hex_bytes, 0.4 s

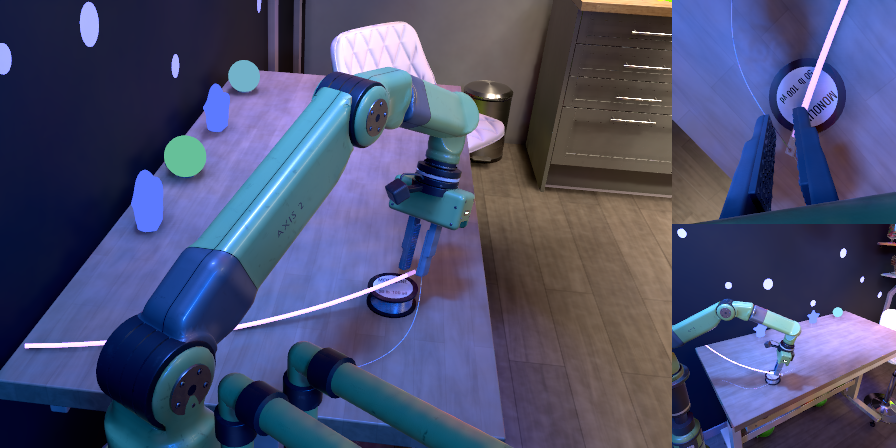R 137 575 865, -17 95 -25, -82 0 57, 18. Camera 1512, 2 50 87, 100 -4 0

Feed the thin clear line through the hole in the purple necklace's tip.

91E7015927D667A89A9AB
